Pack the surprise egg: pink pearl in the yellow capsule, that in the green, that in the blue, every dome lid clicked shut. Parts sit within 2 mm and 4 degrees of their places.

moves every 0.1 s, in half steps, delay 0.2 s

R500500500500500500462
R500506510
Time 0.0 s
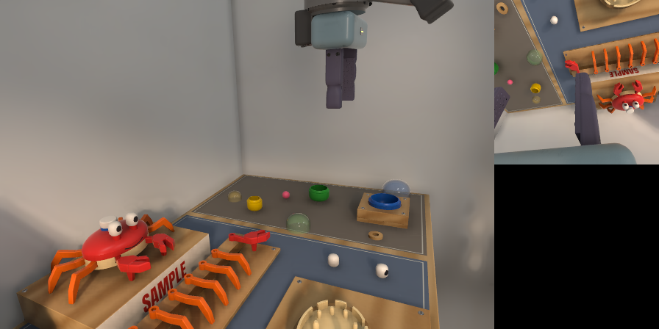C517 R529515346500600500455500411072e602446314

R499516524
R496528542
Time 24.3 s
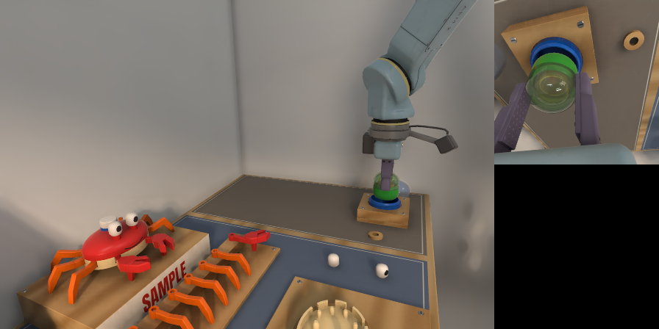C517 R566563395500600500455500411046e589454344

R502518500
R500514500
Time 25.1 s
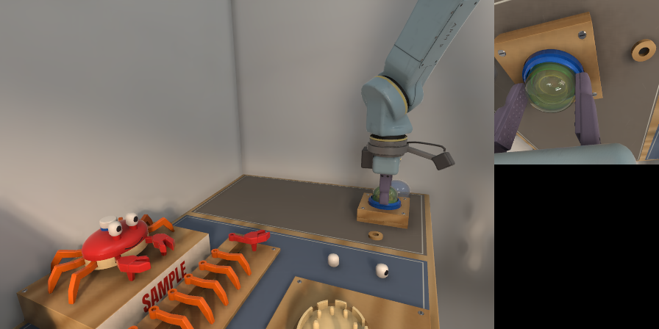C517 R566568395500600500455500411055e588456347

R498482498
R498464496500500500517
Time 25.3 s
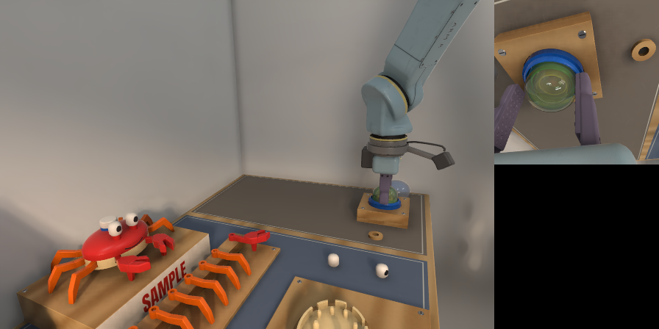C517 R566568395500600500455500411055e587456347

R502444498
R508430508
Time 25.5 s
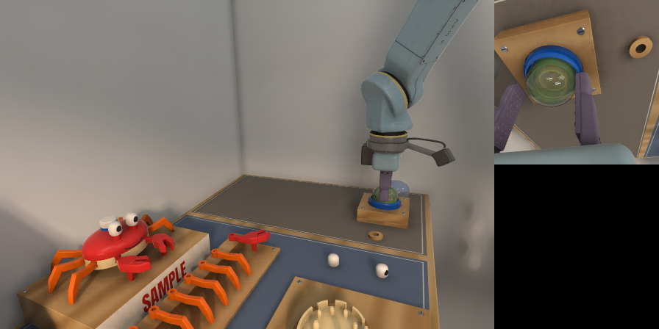C517 R565564394500600500455500411056e589454344

R527430527
R546446546
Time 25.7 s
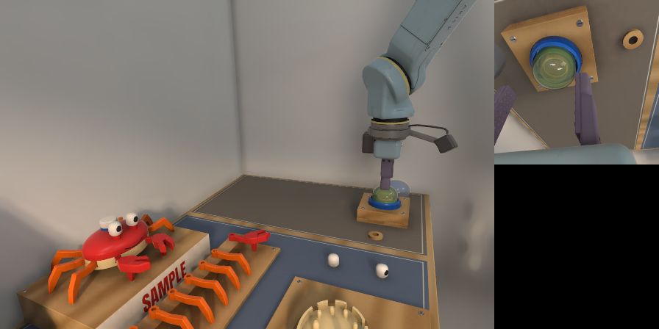C517 R566557395500600500455500411072e592452340

R560488557
R560530557
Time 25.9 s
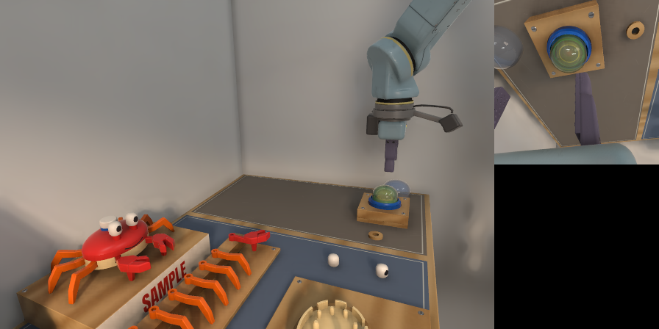C517 R571550400500600500455500411072e595451339

R546554544
R531558529
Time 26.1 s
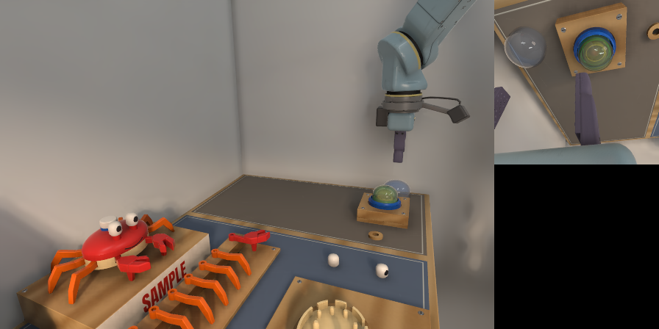C517 R578553406500600500455500411072e596453344

R517550515
R510538506
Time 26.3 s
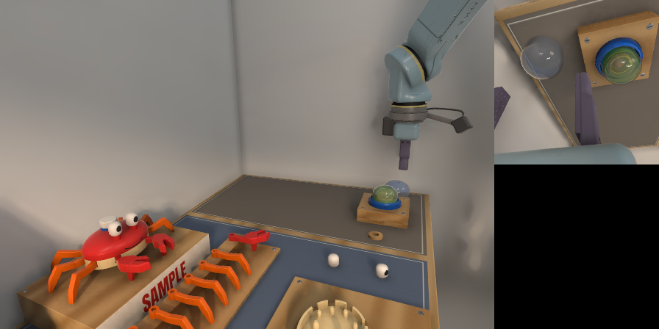C517 R581559410500600500455500411072e595456350

R504518502
R500506502
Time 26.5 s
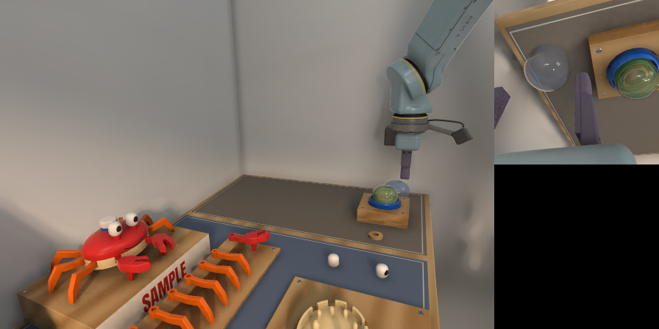C517 R582564410500600500455500411072e594457353

hold
hold
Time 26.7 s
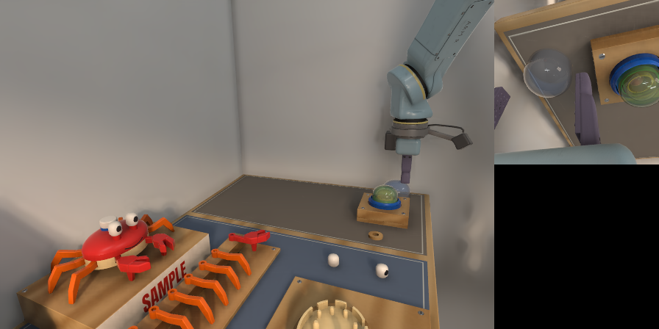C517 R582565411500600500455500411072e594457354

R496510504
R494522510
R491532514
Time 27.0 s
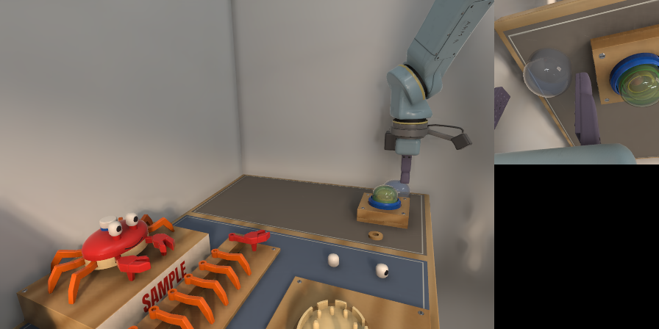C517 R582565411500600500455500411072e594458354

R492536512
R492534510
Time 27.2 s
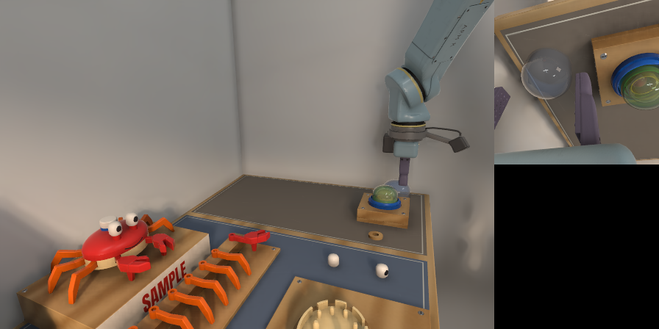C517 R581568412500600500455500411072e592460357

R496528508
R498520504
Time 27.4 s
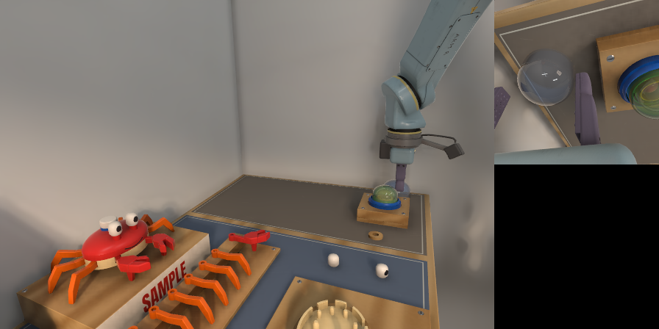C517 R580572413500600500455500411072e591462360

R498514502
R498508500
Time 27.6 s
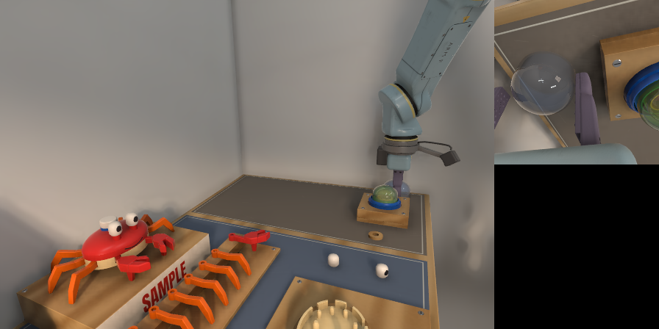C517 R580575414500600500455500411072e590463362

hold
hold
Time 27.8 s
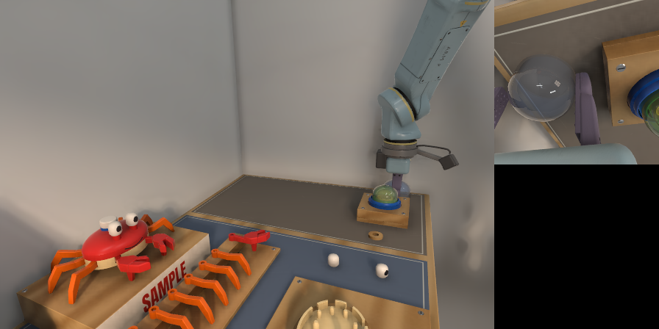C517 R580576414500600500455500411072e590464363

R500500500500500500481
hold
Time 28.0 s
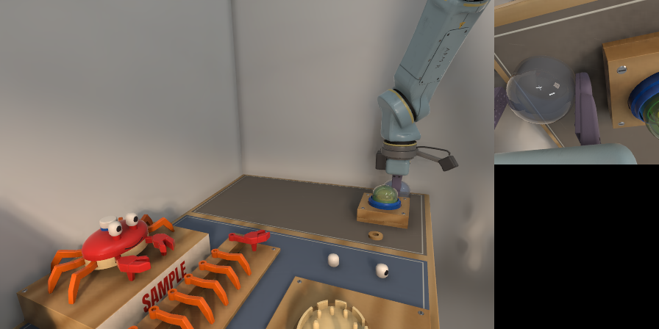C517 R580576414500600500455500411072e590464363

hold
hold
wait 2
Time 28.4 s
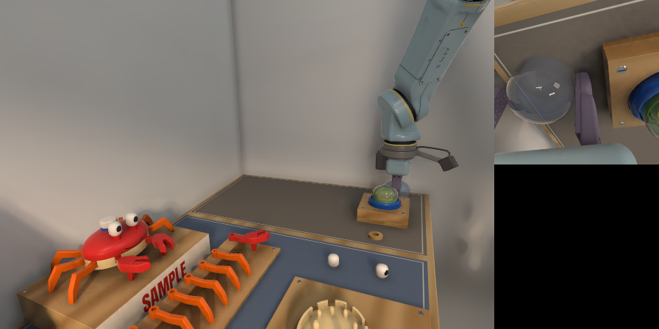C517 R580576414500600500455500411069e590464363

hold
hold
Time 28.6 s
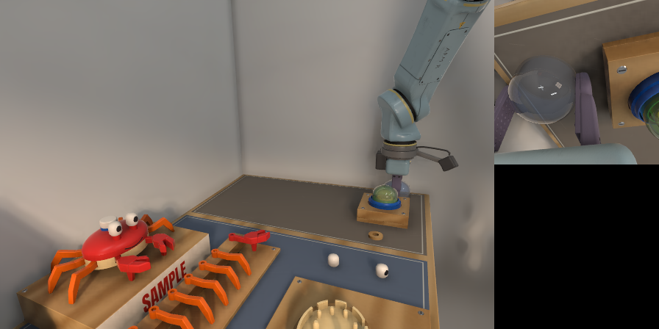C517 R580576414500600500455500411058e590464363

R500496500500500500494
R498480500
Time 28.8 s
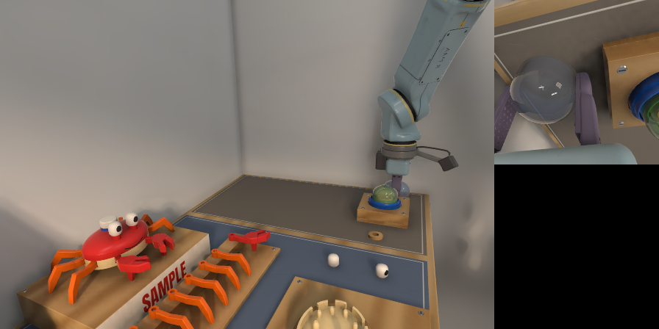C517 R580576414500600500455500411057e590464363

R498462498
R492442490
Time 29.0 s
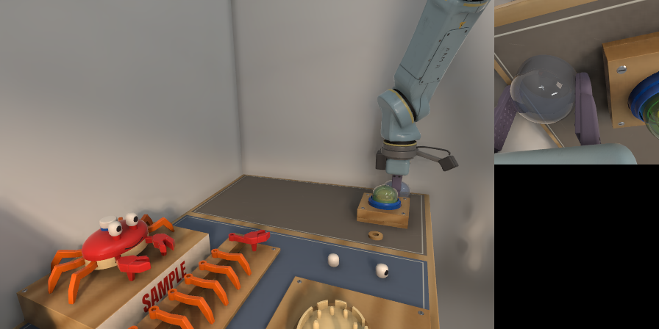C517 R580575414500600500455500411057e590463362

R485430477
R472434453
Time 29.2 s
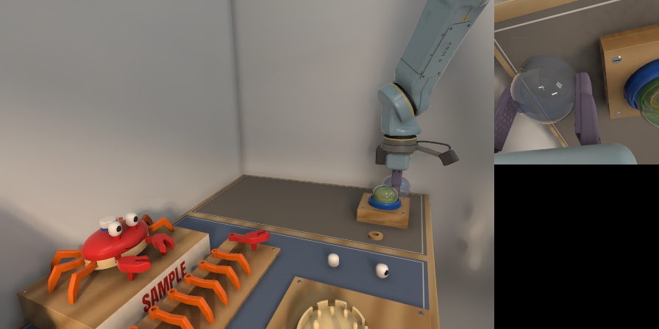C517 R579570414500600500455500411056e591460357

R459448432
R457470428
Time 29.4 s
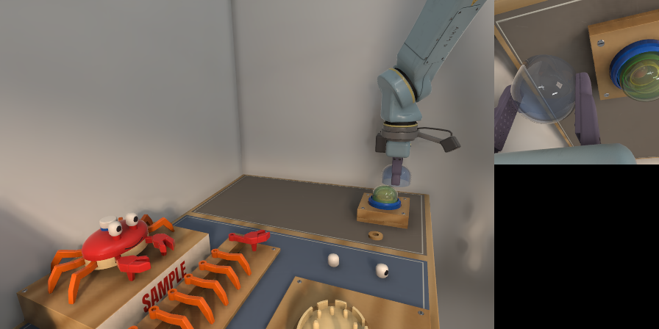C517 R577562410500600500455500411056e593456350

R461492436
R470506453
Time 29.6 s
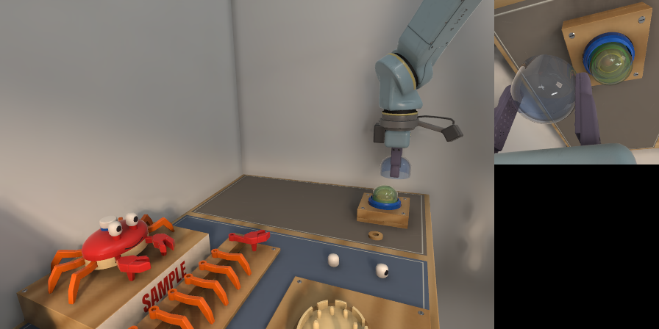C517 R572557402500600500455500411056e593453343

R481512467
R491510484
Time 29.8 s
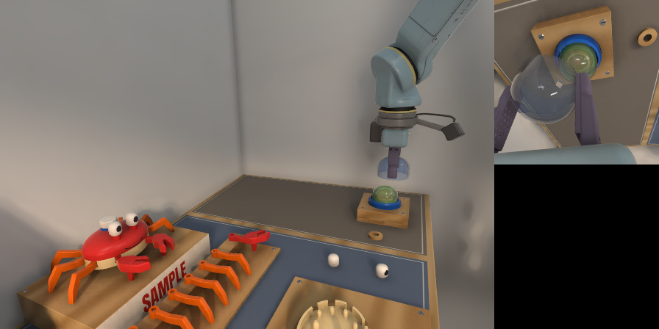C517 R569557396500600500455500411056e592452340

hold
R500500500
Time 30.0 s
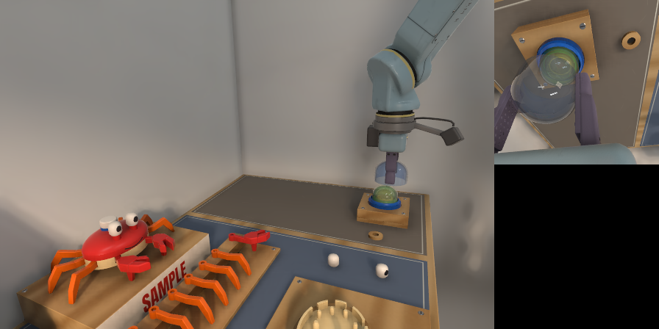C517 R567559393500600500455500411056e592452339

hold
R500500500
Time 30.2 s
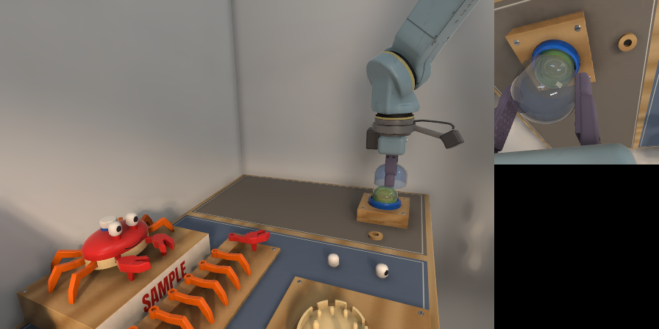C517 R567559393500600500455500411056e592452340

R496506502
R492514504
R492522506
R494524504
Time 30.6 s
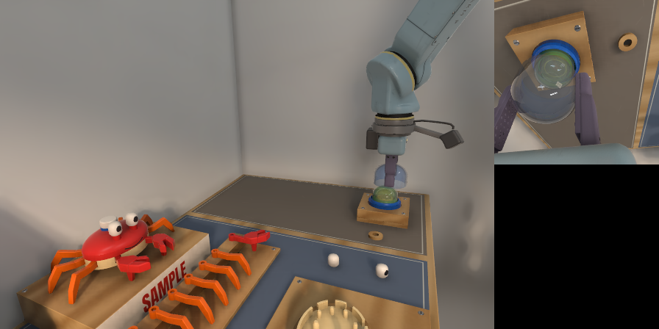C517 R566559393500600500455500411056e591453341

R498522502
R500520500
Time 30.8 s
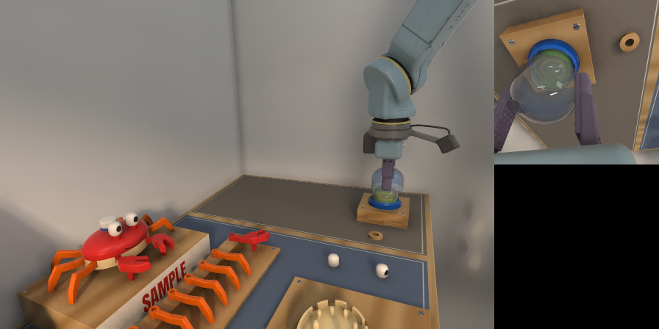C517 R566561393500600500455500411057e590453342

R500516500
R500512500
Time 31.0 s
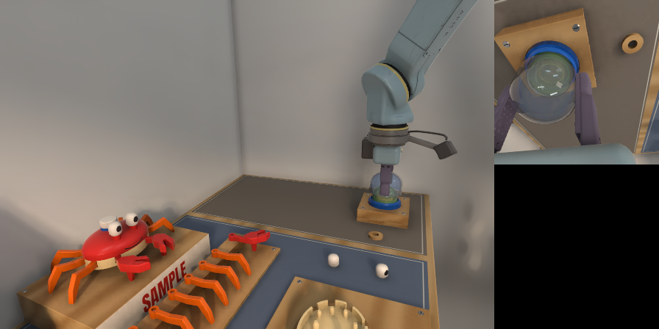C517 R565564394500600500455500411058e589455344

R500510500502500500504
R500510500
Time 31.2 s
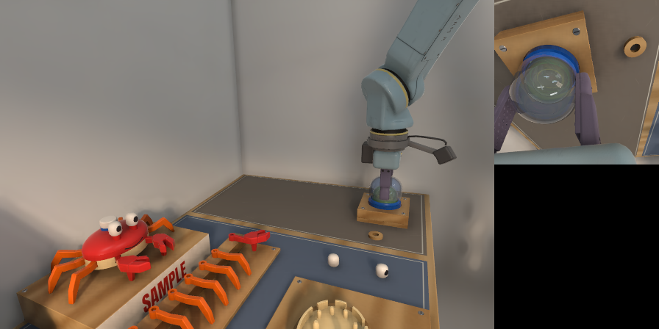C517 R565566394500600500455500411058e588455345

R500510500500500500500
R500512500498500502500
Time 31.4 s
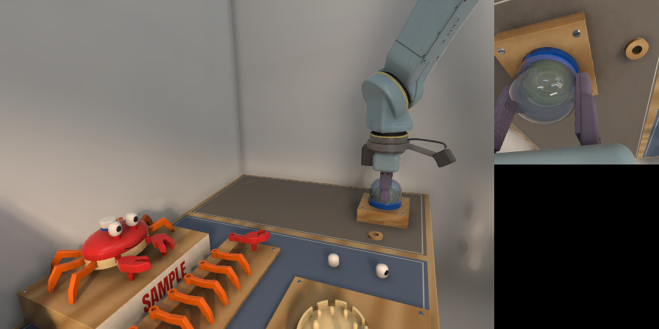C517 R565567394500600500455500411058e588455345

R500514498496500502500
R498518498
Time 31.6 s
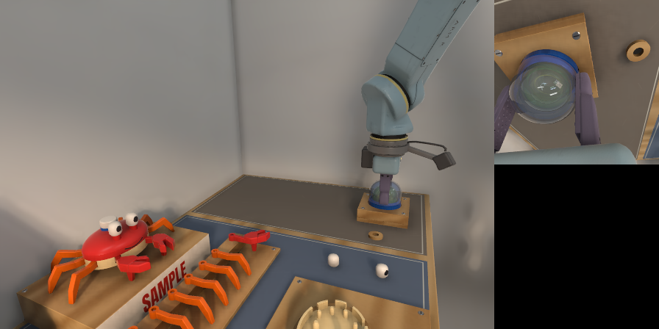C517 R565568394500600500455500411058e587455346

hold
hold
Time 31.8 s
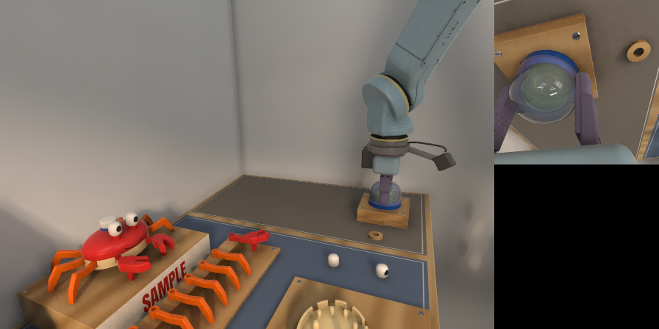C517 R565568394500600500455500411058e587456346

R500510498498500502500
R500502500500500500500
